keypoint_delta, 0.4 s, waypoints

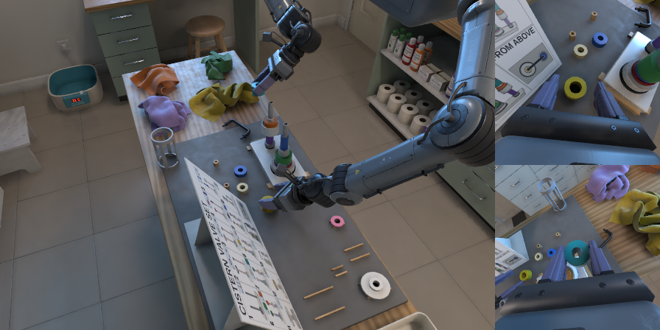R 17 687 985, -69 72 -12, -3 14 99, 41. L 50 847 668, -56 68 47, 64 0 77, 65. Base. Camera 1697, -2 73 68, 100 2 0

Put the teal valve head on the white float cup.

R527475467511500486486486463 L500500500 B500500500
